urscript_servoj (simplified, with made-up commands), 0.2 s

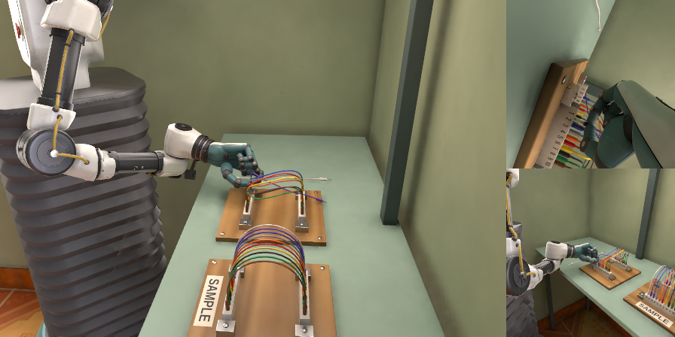R joints -30 13 107 -72 -59 21, 260 -441 51, -9 -95 -30, 100 -9 0, 0, tips 18 37 106, 20 52 108, 6 45 62, -10 43 56, -22 42 50. Torso joints 366. Base. Camera -227 -1154 513, 51 74 -44, 82 -57 -1
servoj([-0.5272, 0.2237, 1.8605, -1.2548, -1.0254, 0.3578])
rq_move(255)
set_thumb([0.018, 0.037, 0.106])
set_index([0.020, 0.052, 0.108])
set_middle([0.006, 0.045, 0.062])
set_ring([-0.010, 0.043, 0.056])
set_little([-0.022, 0.042, 0.050])
set_torso([0.366])
set_base([0.000, 0.000, 0.0000])

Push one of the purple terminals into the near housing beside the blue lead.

set_thumb([0.019, 0.046, 0.101])
set_index([0.021, 0.042, 0.101])
set_base([0.000, 0.000, -0.0002])
